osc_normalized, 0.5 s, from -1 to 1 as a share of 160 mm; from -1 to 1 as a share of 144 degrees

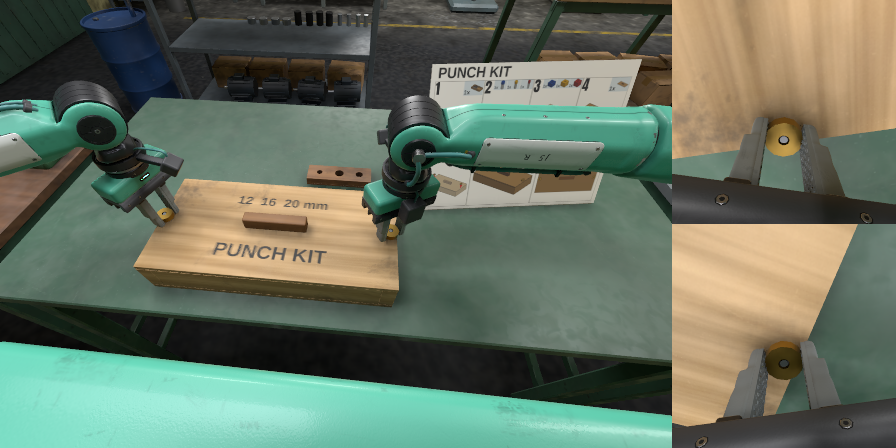R 448 -62 892, -1 0 -100, 49 -87 -1, 28. L 446 371 892, 0 0 -100, -94 33 0, 27. Base. Head 6 53. Camera 129 8 1323, 60 6 -80, 10 -100 0

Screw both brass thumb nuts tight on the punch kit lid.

[0.000, 0.000, 0.000, 0.000, 0.000, 0.000, 1.00, 0.000, 0.000, 0.000, -0.001, 0.000, -0.047, 1.00, 0.000, 0.000, 0.000, 0.000, 0.000]
